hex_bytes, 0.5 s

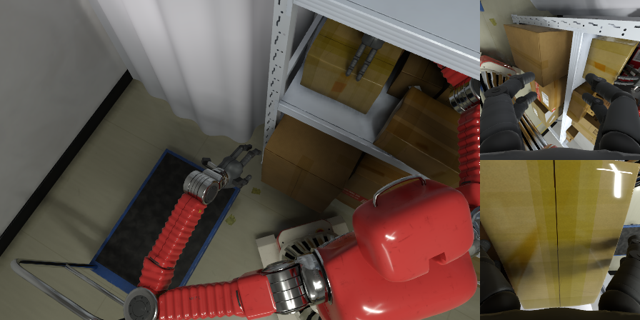R 385 1042 730, -7 100 -2, -49 -5 -87, 126, tips 18 -103 126, 18 102 129, -18 102 129, -18 -103 128. L -8 1077 364, 53 67 51, 32 -72 61, 79, tips 18 47 147, 18 -47 147, -18 -47 147, -18 47 147. Camera 2025, -3 94 33, 100 3 0

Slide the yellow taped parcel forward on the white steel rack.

7E792382F81A80B80600080480F7FD8008008008008008008008108098008008008008008005F9800800800800800800800800800800800800
